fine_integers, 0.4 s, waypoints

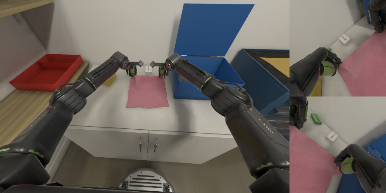R 708 -78 103, 6 4 -100, 98 16 7, 0, tips 13 51 120, 19 54 125, 3 56 125, -12 50 122, -27 53 109. L 708 112 103, 6 -5 -100, -99 16 -7, 0, tips 14 -55 118, 24 -57 126, 4 -50 123, -13 -49 122, -28 -51 110. Base. Head 3 49. Camera 104 4 582, 66 3 -75, 5 -100 0
70750,-7759,10295,20186,23721,1093,0,1252,5080,11964,1903,5435,12460,269,5613,12526,-1215,5002,12199,-2728,5284,10926,70848,11227,10279,-20283,23772,-1234,0,1421,-5539,11821,2437,-5662,12599,360,-4963,12274,-1259,-4911,12165,-2752,-5116,10958,0,0,0,493,8502

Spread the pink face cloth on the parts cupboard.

72182,-7792,8970,20212,23746,1055,0,1921,7108,10813,1959,3781,11728,428,4718,12080,-1216,5041,12200,-2736,5317,10926,72197,11187,9065,-20297,23803,-1065,0,1892,-7138,10842,1972,-3666,11736,427,-4594,12082,-1260,-4906,12166,-2743,-5159,10959,1,-7,-2,479,8497
